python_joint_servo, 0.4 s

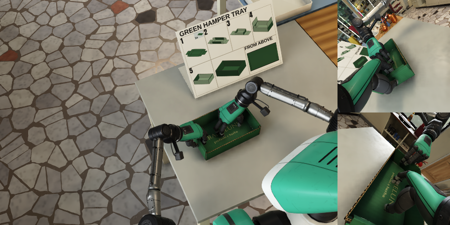R joints 69 19 -62 64 90 -72 -64, 565 -13 18, 1 1 -100, -9 100 1, 67, tips 16 5 125, 24 85 125, 7 90 124, -9 41 64, -22 40 58. L joints 52 38 -41 83 91 -74 -62, 540 133 42, 2 -14 -99, -9 99 -14, 3, tips 15 -41 122, 22 -59 124, 7 -59 124, -10 -43 56, -22 -41 51. Torso joints 201. Base. Camera -138 341 1327, 55 -10 -83, -35 -93 -12
right.servo_j([1.212, 0.339, -1.079, 1.111, 1.573, -1.256, -1.118])
right.gripper.move(0.067)
right.move_thumb(0.016, 0.005, 0.125)
right.move_index(0.024, 0.085, 0.125)
right.move_middle(0.007, 0.090, 0.124)
right.move_ring(-0.009, 0.041, 0.064)
right.move_little(-0.022, 0.040, 0.058)
left.servo_j([0.912, 0.670, -0.710, 1.454, 1.595, -1.298, -1.076])
left.gripper.move(0.003)
left.move_thumb(0.015, -0.041, 0.122)
left.move_index(0.022, -0.059, 0.124)
left.move_middle(0.007, -0.059, 0.124)
left.move_ring(-0.010, -0.043, 0.056)
left.move_little(-0.022, -0.041, 0.051)
torso.move(0.201)
base.move(0.000, 0.000, 0.000)

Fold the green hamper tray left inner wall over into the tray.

right.servo_j([1.201, 0.330, -1.098, 1.089, 1.551, -1.243, -1.124])
right.gripper.move(0.071)
right.move_thumb(0.015, 0.004, 0.125)
right.move_index(0.024, 0.089, 0.125)
right.move_middle(0.006, 0.090, 0.125)
right.move_little(-0.021, 0.040, 0.058)
left.servo_j([0.922, 0.669, -0.706, 1.454, 1.600, -1.304, -1.068])
left.gripper.move(0.000)
left.move_thumb(0.021, -0.077, 0.101)
left.move_index(0.020, -0.040, 0.117)
left.move_middle(0.006, -0.042, 0.116)
left.move_ring(-0.010, -0.042, 0.056)
left.move_little(-0.021, -0.042, 0.051)
base.move(0.000, 0.000, -0.001)
